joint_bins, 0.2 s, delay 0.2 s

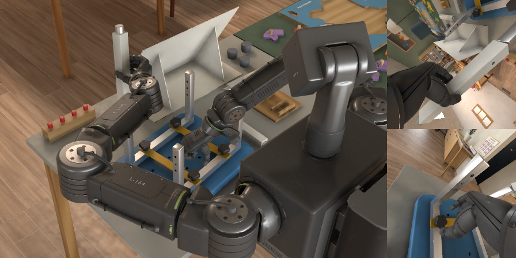R joints 92 42 -121 109 72 -25 13, 471 -77 116, 0 1 -100, 46 89 0, 31, tips 12 9 104, 12 69 106, 5 36 62, -8 34 55, -18 33 50. L joints 90 26 -95 95 14 -41 -12, 674 -9 357, 98 15 -13, -12 97 21, 24, tips 12 -19 104, 17 -56 105, 3 -56 105, -10 -55 102, -24 -54 92. Torso joints 704. Base. Camera -323 669 1203, 55 -51 -66, -68 -74 1

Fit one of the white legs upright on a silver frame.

128 128 128 128 128 128 128 100 128 128 128 128 128 128 128 128 128 128 128 128 128 128 128 114 135 137 137 100 126 140 30 128 128 128 128 128 128 128 128 128 128 128 128 128 128 128 128 128 128 128
